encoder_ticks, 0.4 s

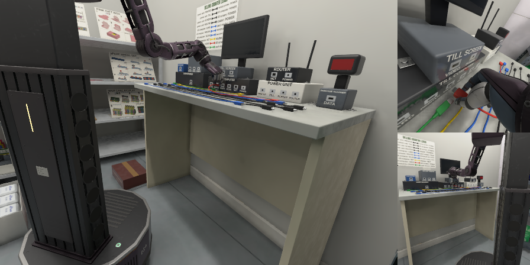R joints 16 7 32 84 -34 -76 85, 431 -471 890, 32 -9 -94, -35 -94 -3, 4, tips 13 30 106, 12 55 106, 6 37 53, -9 36 47, -18 35 43. Torso joints 811. Base. Camera -562 -605 939, 93 20 -31, 23 -97 6
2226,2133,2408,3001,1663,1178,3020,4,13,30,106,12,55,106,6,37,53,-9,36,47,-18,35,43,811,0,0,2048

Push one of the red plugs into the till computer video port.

2251,2119,2411,2964,1591,1182,3114,0,14,41,102,14,44,103,6,37,53,-9,36,47,-18,35,43,811,0,0,2048
